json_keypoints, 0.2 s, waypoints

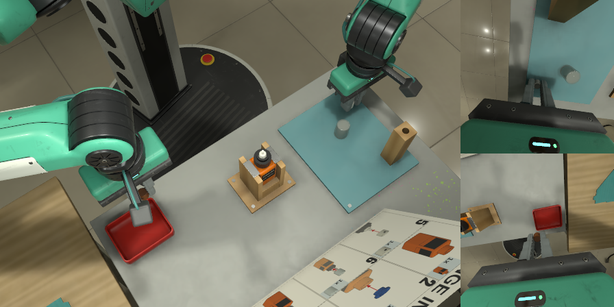R 378 -375 157, 0 2 -100, -26 -97 -2, 14. L 503 38 23, 0 -1 -100, -26 -97 1, 14. Camera 681 -474 856, -31 30 -90, 76 65 -4
{"right": {"points": [377.9, -376.6, 276.7, 382.5, -358.4, 157.0, 373.7, -391.0, 156.5]}, "left": {"points": [503.0, 39.2, 143.2, 498.4, 21.7, 23.4, 507.0, 54.4, 23.1]}}

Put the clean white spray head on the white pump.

{"right": {"points": [366.9, -400.4, 242.6, 369.1, -389.8, 122.7, 363.9, -409.3, 122.6]}, "left": {"points": [503.2, 39.3, 142.1, 500.3, 28.5, 22.2, 505.5, 48.1, 22.0]}}
